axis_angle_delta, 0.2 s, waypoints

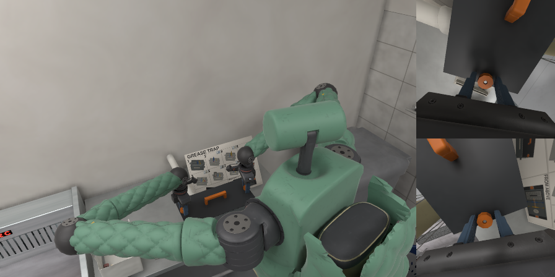R 509 -210 180, -1 0 -100, 89 -45 -1, 40. L 599 120 182, -1 -1 -100, -99 16 0, 40. Base. Camera -331 631 1304, 66 -49 -56, -63 -78 -6

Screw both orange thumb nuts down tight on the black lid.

right position: 0.0 0.1 0.0; gripper: 0.0
left position: 0.0 0.0 0.1; rotation: 0.51 0.85 0.13 0.1; gripper: 0.0
base: 0.0 0.0 0.0
